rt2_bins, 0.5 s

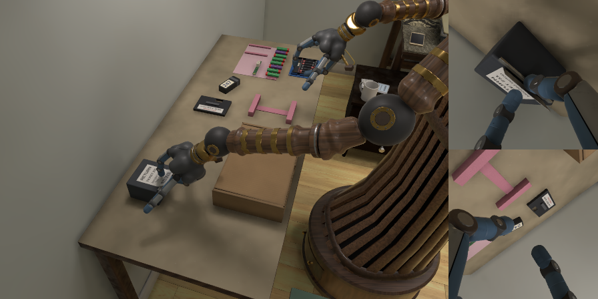R 401 -239 1036, 63 -11 -77, 75 -14 64, 40, tips 0 -30 179, 146 0 157, 0 30 179, -146 0 157. L 884 160 893, 62 -23 -75, -70 26 -66, 10, tips 0 15 179, 145 0 158, 0 -15 179, -146 0 158. Base. Camera 692 925 1776, 0 -71 -71, -100 1 -1

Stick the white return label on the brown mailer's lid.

0 128 128 128 128 128 128 203 128 128 128 128 128 128 128 128 128 128 128 128 127 128 135 128 128 128 255 128 123 125 126 128 129 128 139 123 129 128 129 128 128 128
